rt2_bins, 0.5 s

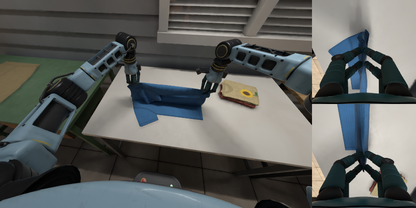R 584 -209 165, 0 1 -100, 100 0 0, 0, tips 18 -8 131, 19 8 133, -19 7 132, -19 -10 131. L 587 202 168, 1 0 -100, 100 0 1, 0, tips 18 5 131, 19 -11 132, -19 -10 129, -19 7 129. Base. Head 8 52. Camera 130 10 578, 61 9 -79, 14 -99 0

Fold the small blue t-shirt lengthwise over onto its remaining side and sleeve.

0 105 128 127 127 97 128 255 128 128 128 128 128 128 128 128 128 128 128 128 105 128 126 128 96 128 255 128 128 128 128 128 128 128 128 128 128 128 128 128 128 128 128 128
